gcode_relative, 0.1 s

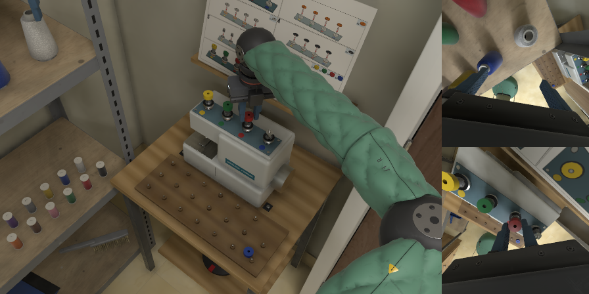R 872 -508 977, 1 0 -100, 12 -99 0, 26. L 901 -9 1260, 0 0 -100, 0 -100 0, 110. Camera 178 -373 1715, 63 -6 -78, -7 -100 2

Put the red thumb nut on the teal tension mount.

T1 G91 G1 X0.2 Y0.8 Z0.4 A0.0 B0.0 C-10.9 S19.1
